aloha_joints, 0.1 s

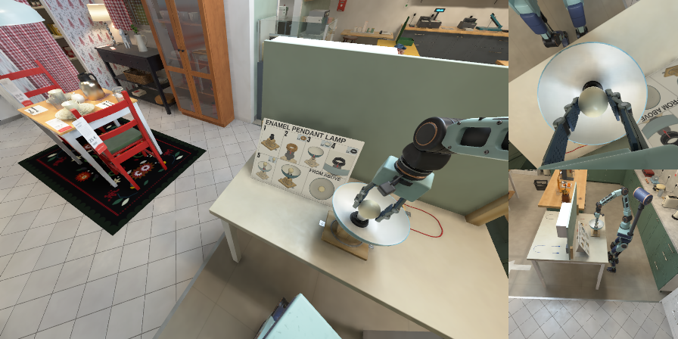R joints 27 21 57 112 -20 57 -146, 424 154 196, 0 2 -100, -10 100 2, 57. Torso joints 394. Base. Head 48 47. Camera -27 194 669, 46 51 -73, 74 -67 0
[0.463, 0.373, 0.986, 1.957, -0.355, 0.993, -2.553, 0.42, 0.394, 0.000, 0.000, 0.000, 0.837, 0.821]

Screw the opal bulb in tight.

[0.453, 0.360, 0.969, 1.961, -0.341, 0.987, -2.487, 0.36, 0.394, 0.000, 0.000, 0.000, 0.835, 0.821]
